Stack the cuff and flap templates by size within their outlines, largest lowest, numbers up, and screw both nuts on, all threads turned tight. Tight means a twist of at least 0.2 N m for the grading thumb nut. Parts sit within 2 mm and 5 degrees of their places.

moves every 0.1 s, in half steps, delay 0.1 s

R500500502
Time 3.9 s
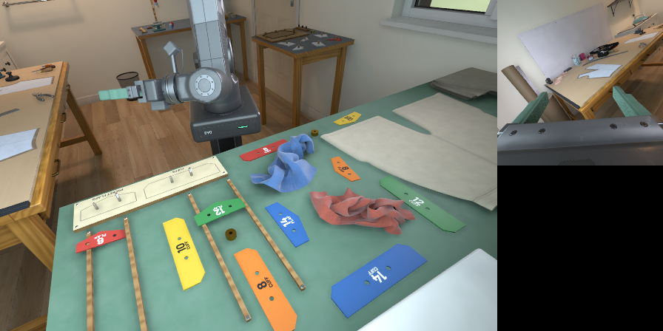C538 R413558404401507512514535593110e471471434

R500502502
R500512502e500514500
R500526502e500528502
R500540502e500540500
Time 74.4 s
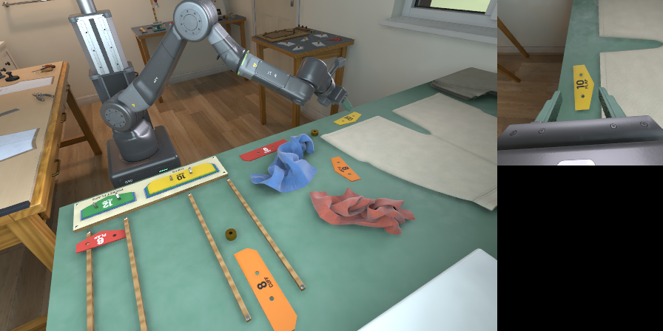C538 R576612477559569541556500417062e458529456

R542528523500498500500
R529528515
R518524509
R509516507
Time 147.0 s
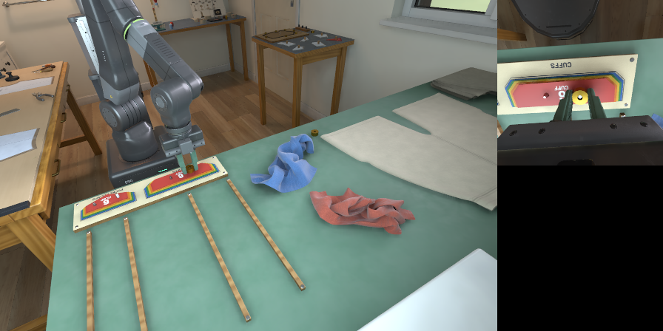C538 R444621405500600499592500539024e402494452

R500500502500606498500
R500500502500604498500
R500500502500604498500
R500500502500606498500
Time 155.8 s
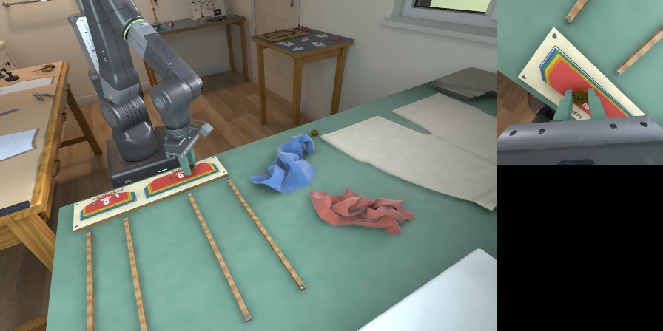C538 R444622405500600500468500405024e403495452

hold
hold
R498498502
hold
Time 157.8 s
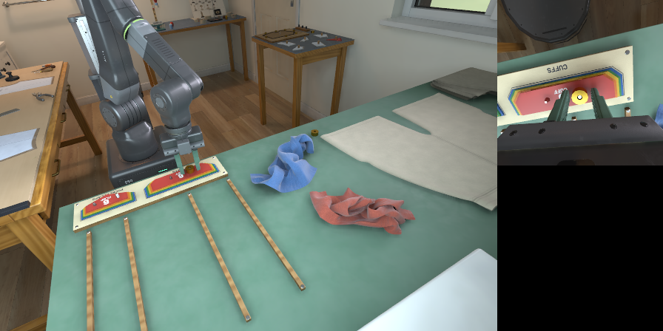C538 R445621405500600500590500543036e402494452

R498500500500396500500
R500498500500394500500
R500498500500394500500
R498498500500396500500
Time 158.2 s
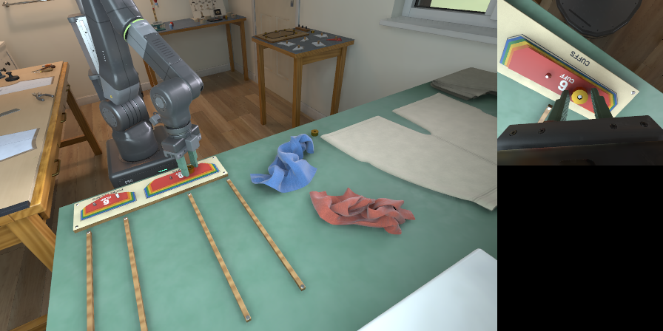C538 R445621405500600500533500594036e402494452

R498500500500396500500
R498500500498394500500
R500500500498394500500
R500498502500396500500
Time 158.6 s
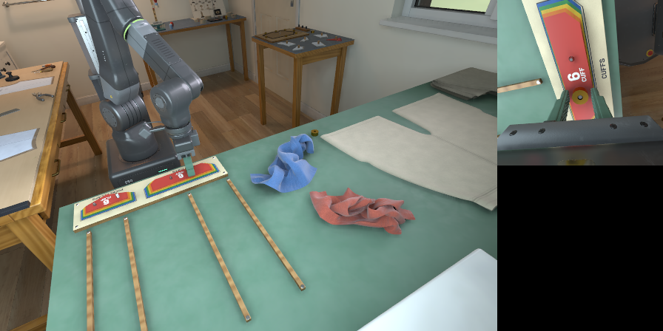C538 R444621405500600499457501590036e402494452

R498498500500396500500
R498498500500402500500
R498500500500438500500
R500500500500478500500
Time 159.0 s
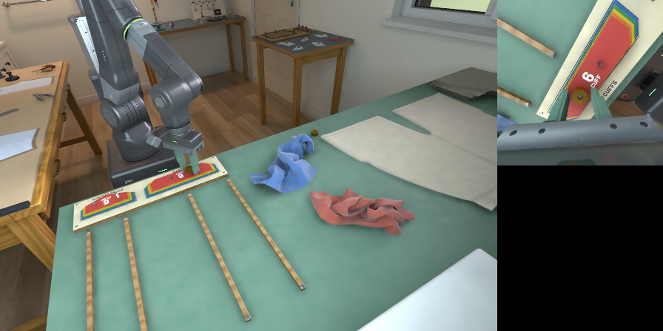C538 R444621405500600500408500539036e402494452

hold
R498498500500500500481
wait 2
R500500500
hold
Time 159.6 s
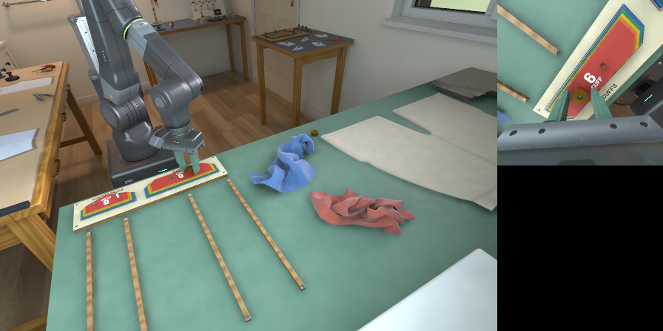C538 R444621405500600500406500535036e402494452

hold
hold
hold
R500500500500546500490
R500500500500592500500
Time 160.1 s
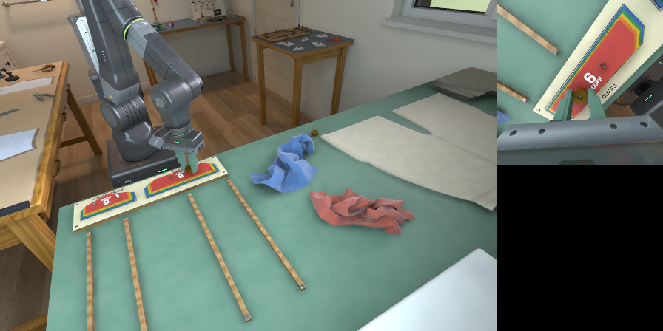C538 R444621405500600500408500539024e402494452

R500500500500610500500
R500500500500610500500
R500500500500610500500
R500500500500610498500
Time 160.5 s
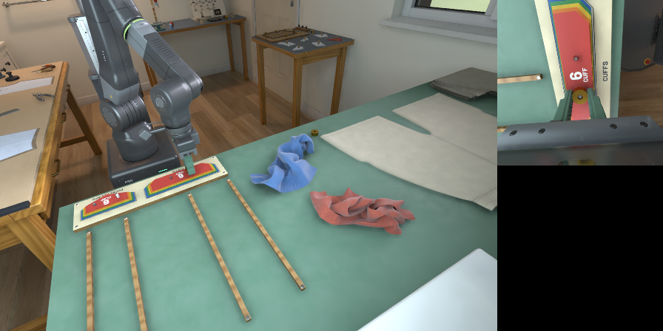C538 R444621405500600500465500594024e402494452

R500500500500610498500
R500500500500610500500
R500500500500612500500
R500500502500612500500
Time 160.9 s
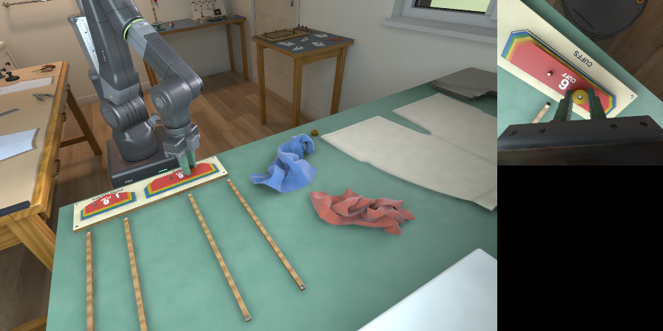C538 R444621405500600500544500590024e402494452

R500500502500610500500
R500500502500610500500
R500500500500610500500
R500500500500610500500
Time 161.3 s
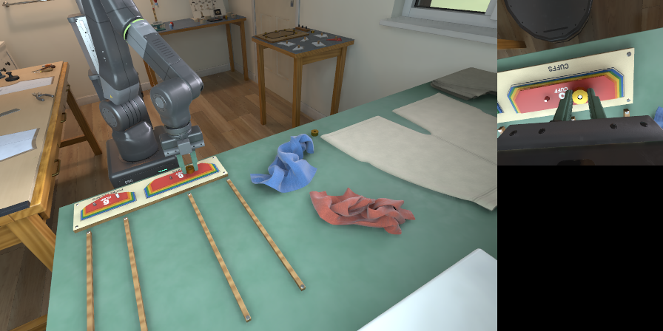C538 R444621405500600500596500528024e402494452

R500500502500610500500
R500500502500612500500
R500500502500612500500
R500500502500604500500
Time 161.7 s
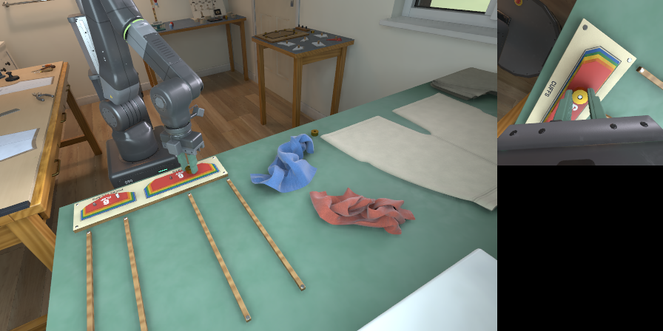C538 R444621405500600500586500448024e402494452

R500500502500564500500
R500500502500524498500
hold
R500500500500504500500
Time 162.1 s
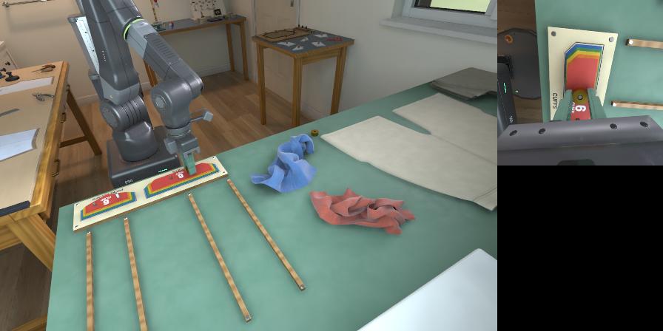C538 R444621405500600500560500420025e402494452

hold
hold
R500500500500524500500
R500500500500542500500
R500500500500532498500
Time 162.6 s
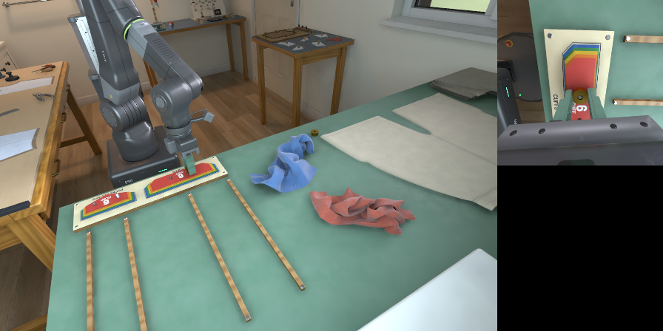C538 R444621405500600500552500414025e403494452

hold
R498500500500504500500
hold
R498500500500502500519
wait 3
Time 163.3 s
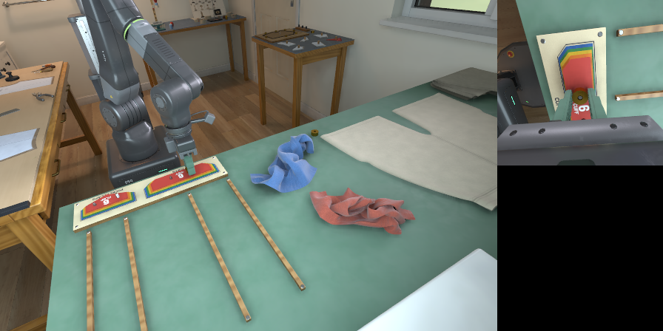C538 R445621405500600500544500410026e402494452

hold
hold
hold
hold
R503482504
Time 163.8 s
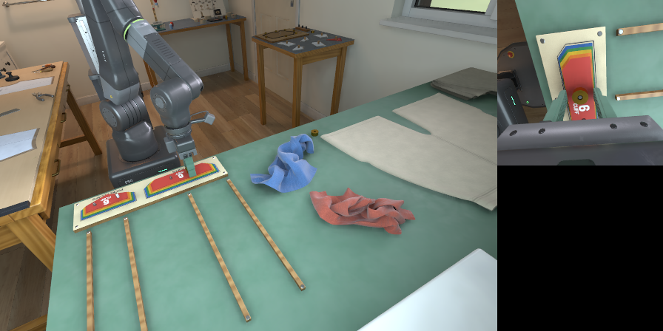C538 R444622405500600500543500410045e402494452

R511464506500496500500
R531456515500484500500
R551460526500472500500
R569470535500466500500
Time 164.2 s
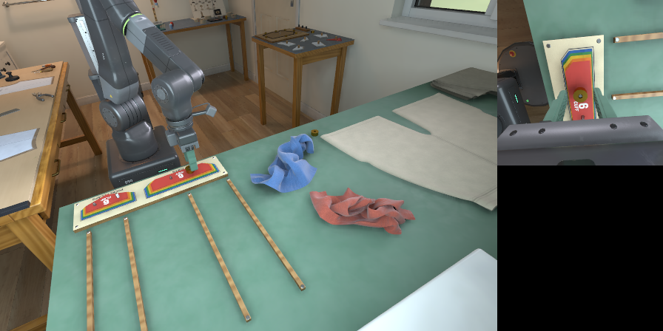C538 R448616407500600500548500412045e400493455

R578480540500464500500
R584488543500462500500
R584492543500460500500
R584498543502462500500
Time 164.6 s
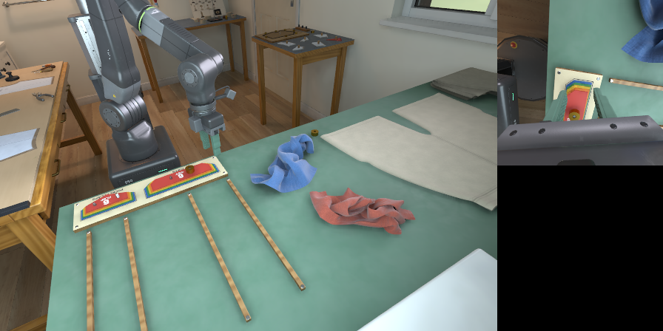C538 R464611415500600499569499428045e405494457

R584500543502462500500
R584500543500462498500
R582498543500462498500
R582498541502462500500
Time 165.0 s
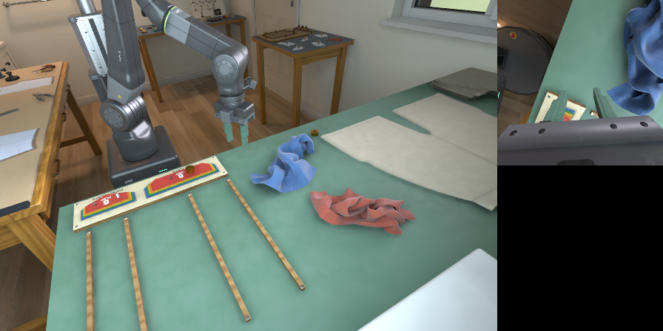C538 R483610425500600499587500451045e415498459

R584498541502462500500
R584500543500462498500
R582500543500462498500
R582498543500462500500
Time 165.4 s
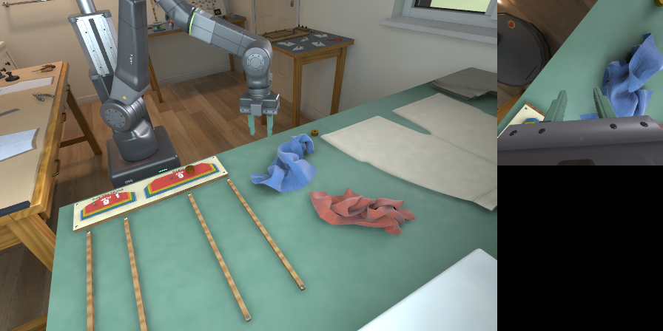C538 R501610434500600500598500478045e427503461

R582498541500462500500
R584500541502462500500
R584502541502462498500
R582506543500462498500
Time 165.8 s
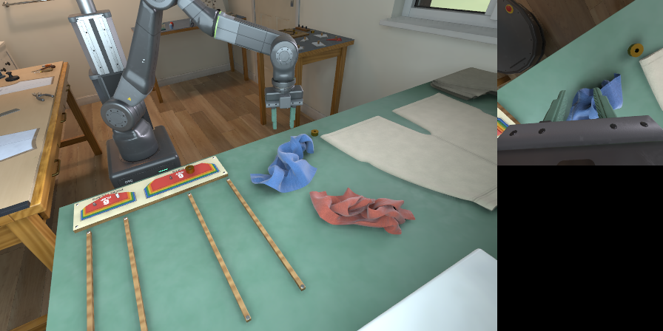C538 R520610443499600500600501507045e440510465

R580510543500462500500
R573514537500466500500
R562518530500470498500
R547520525502478498500
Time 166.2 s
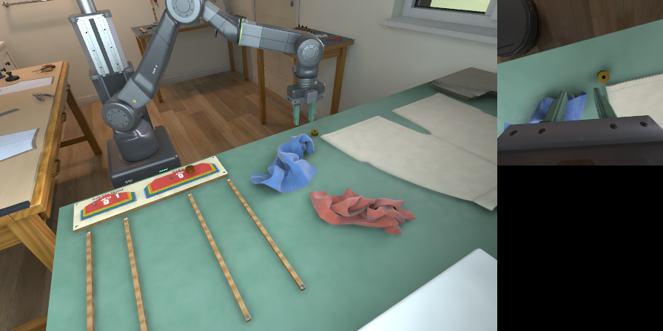C538 R537613452499600499594501534045e452521469

R536522520502486500500
R524520512500492500500
R513516508
R505506503500500498500
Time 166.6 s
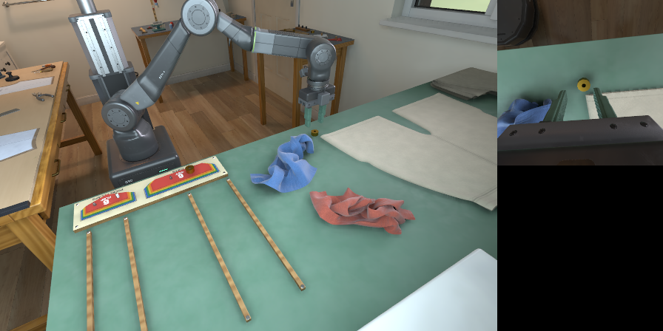C538 R546618457499600500589501545045e459529471

hold
hold
hold
R498516500500512500500
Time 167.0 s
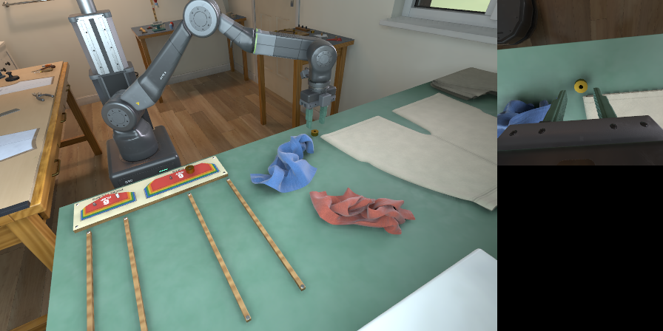C538 R547619457500600500589500546045e460529471

R500532500500524500500
R500538502500530500500
R498536502500528500500
R498530502502516500500
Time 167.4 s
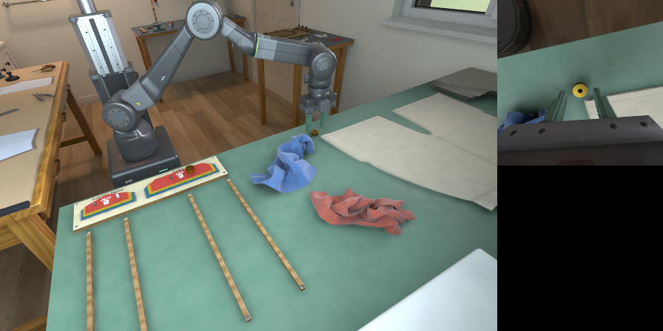C538 R547624457500600500595500532045e462532471

R498520500502506500500
hold
R498502500
R498500500498500500472
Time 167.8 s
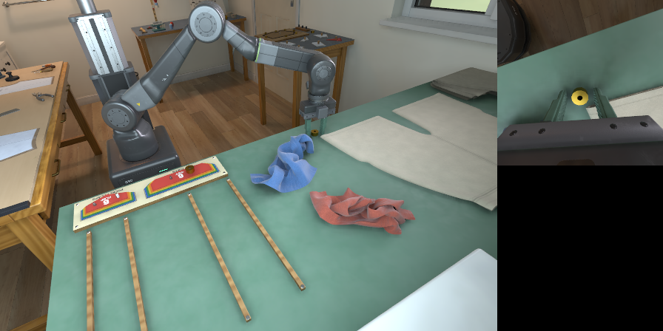C538 R547629457500600501597500525045e463533471

hold
R498500500500500500500
hold
hold
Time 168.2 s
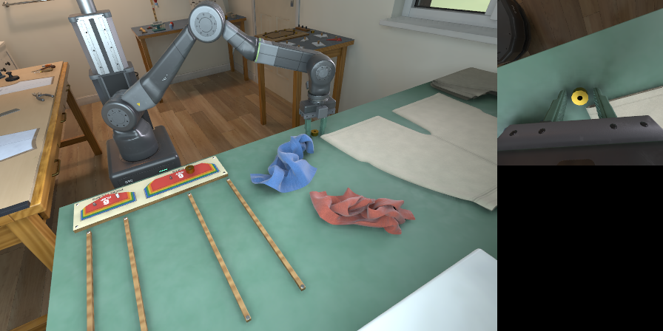C538 R547629457500600500597500525044e463533471

hold
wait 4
R498484498500498500500
R493464497500496500500
R483442493500488500500
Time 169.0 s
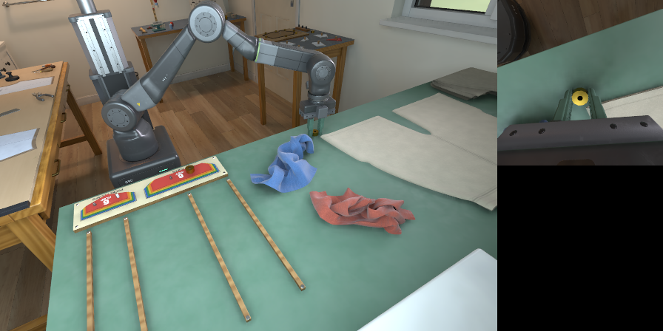C538 R547628457500600500597500525025e463533471

R467432487500480500500
R445436475500474500500
R423448462500470500500
R410464456500468500500
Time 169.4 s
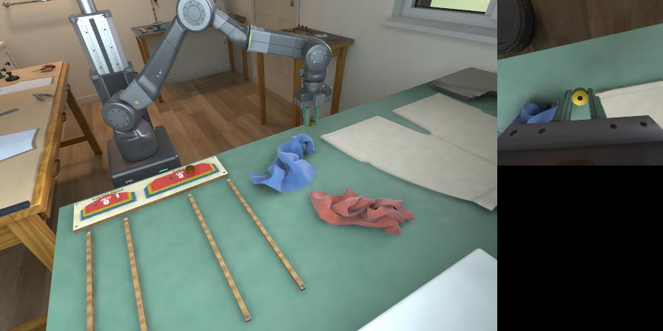C538 R541616454500600500593500538025e455524469

R405478453500468500500
R403490453500468502500
R401494452500468502500
R401496452500468500500
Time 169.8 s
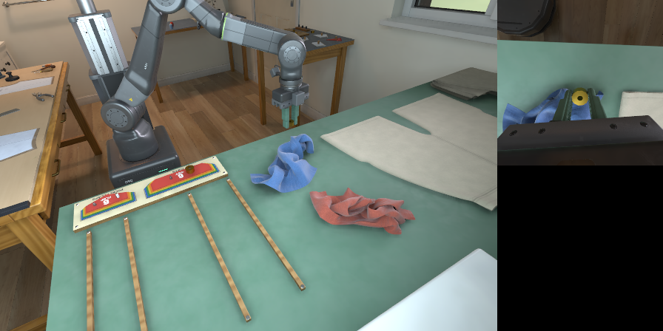C538 R521611444500600500581499559025e440511465

R403498451498468500500
R403498451498468500500
R403498451500468502500
R401498452500468502500
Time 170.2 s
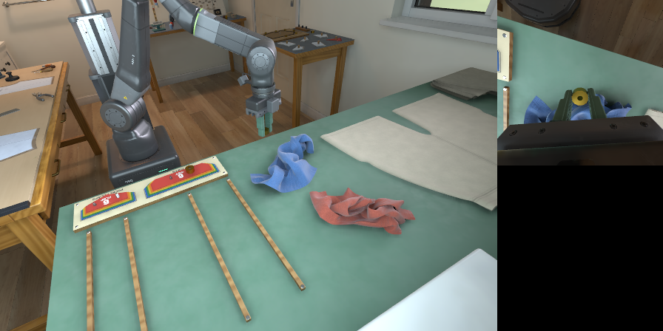C538 R500610433501600500564500577025e426502461

R401500452498468500500
R401498454498468500500
R403498453500466500500
R403498451500466502500
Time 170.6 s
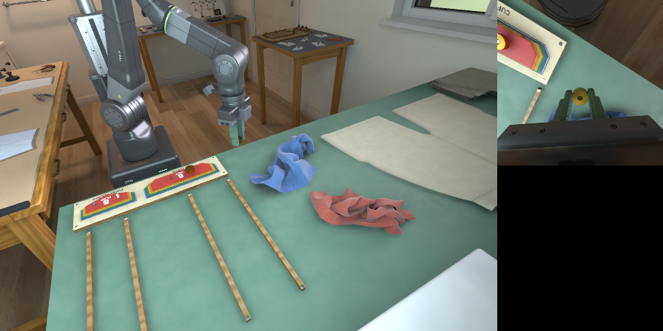C538 R479610423500600500544500590025e413497458

R403498451500468502500
R401498452498468500500
R401500452498468500500
R403498451500468500500
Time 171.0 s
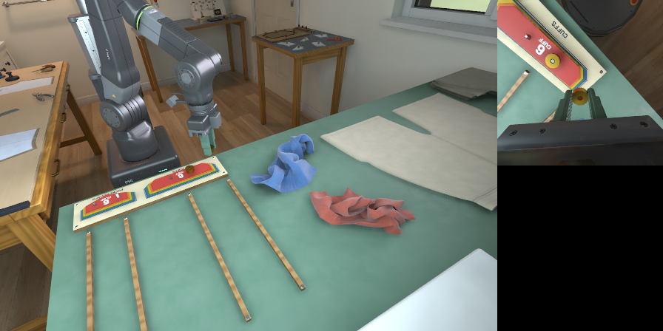C538 R458610412500600500520500598025e401493457

R403498451500468502500
R403498451498468502500
R403500451498468500500
R403500451498468500500
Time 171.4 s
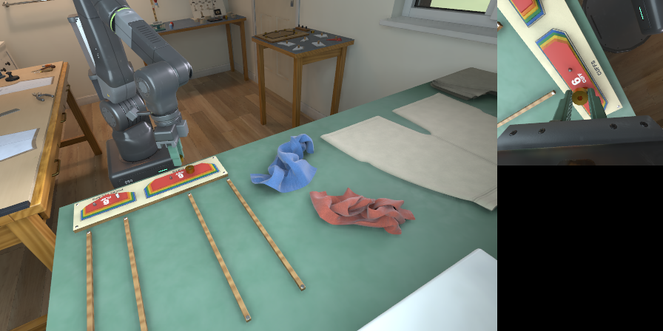C538 R437610402500600500496500600025e392492456

R405502451498468502500
R409504452498468502500
R414508456500470502500
R423510462500474500500
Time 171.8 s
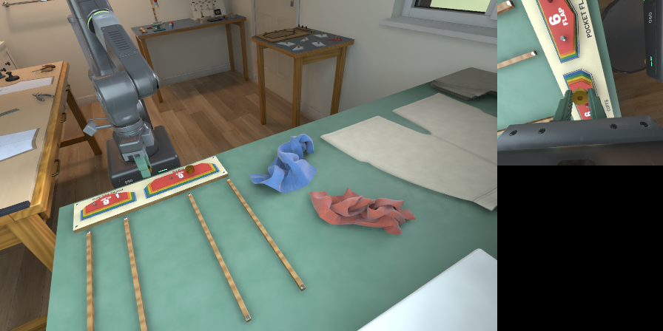C538 R416611391500600500472500596025e387491455

R436514466500478500500
R449518472498484502500
R462518478498488502500
R473516486
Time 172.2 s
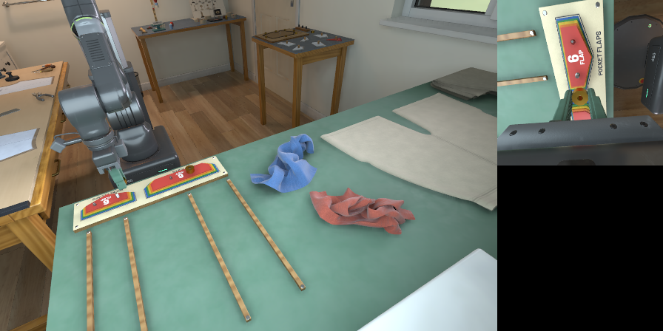C538 R402614384500600500457500590025e386492450

R483514493
hold
R498500500
hold
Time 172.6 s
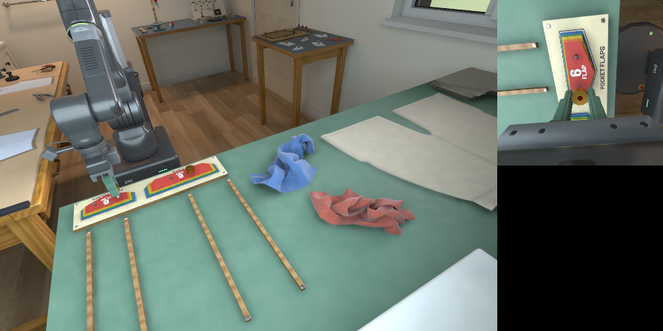C538 R398617382500600500455500589025e387493446

hold
R500502500
R502506498
R502508498
R500510500
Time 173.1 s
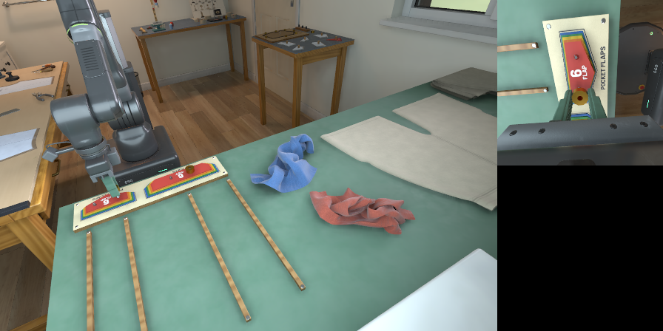C538 R398618381500600500455500589025e387493446

R500510502
R500510500
R500510500
R498510500
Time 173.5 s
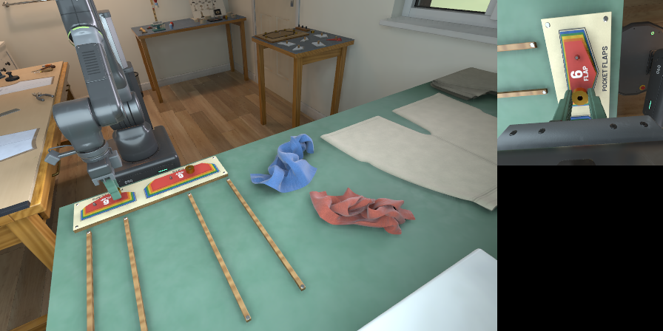C538 R398620381500600500455500589025e388494444

R500510502
R500506500
R500498500
hold
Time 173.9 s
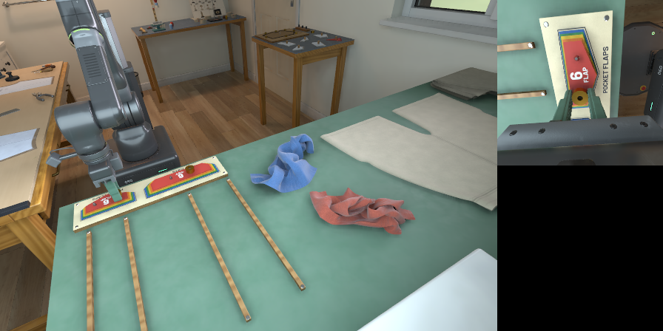C538 R398621381500600500454500589025e388494442

hold
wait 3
R500500500500546500500
R500500500500592500500
R500500500500610500500
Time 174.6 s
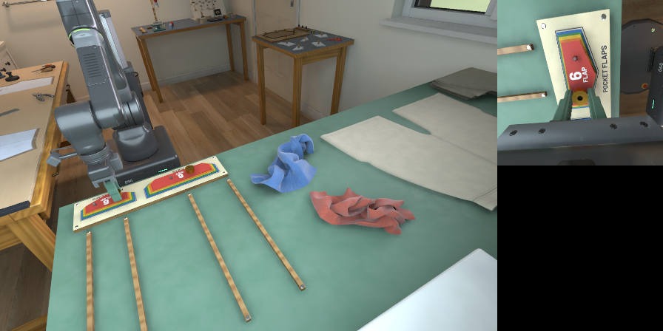C538 R398621381500600500467500594025e388494443

R500500500500610500500
R500500500500610500500
R500500500500610500500
R500500500500612500500
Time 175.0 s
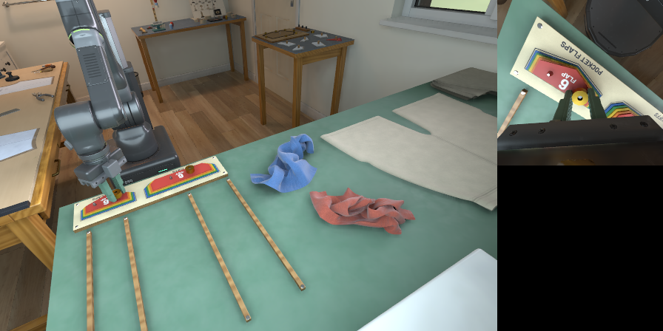C538 R398621381500600500546500589025e388494442

R500500500500612500500
R500500500500610500500
R500500502500610500500
R500500502498612500500
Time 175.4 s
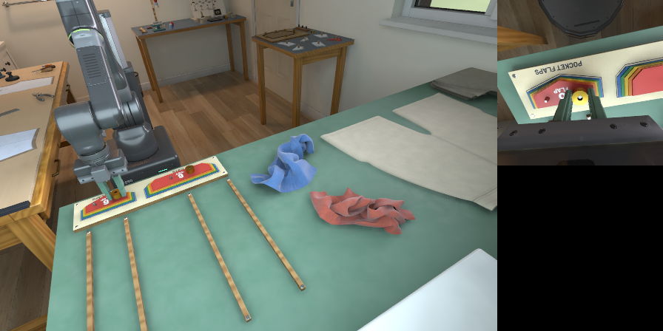C538 R398622381500600500597500526025e388494442

R500500502498612500500
R500500502500610498500
R500500500500610498500
R500500500500612500500
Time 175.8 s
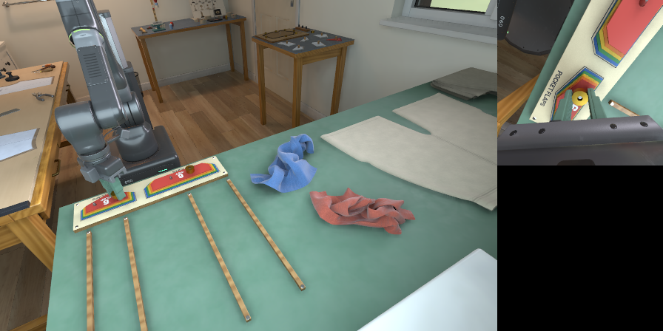C538 R398622381500600500585500447025e388494442

R500500500500612500490
R500500500500610500500
R500500500500610500500
R500500500500610500500
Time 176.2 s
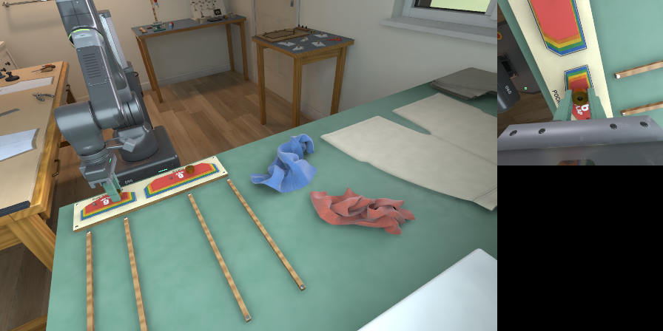C538 R398622381500600500518500402025e388494442

R500500500500612500500
R500500500500612500500
R500500500500604500512
R500500500500564500500
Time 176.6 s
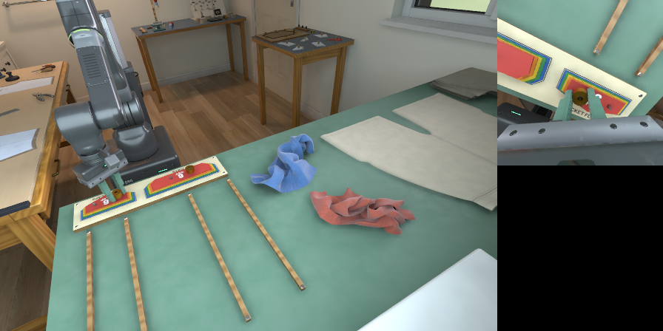C538 R398622381500600500439500420024e388494442

R500500500500524500500
hold
hold
R500498502
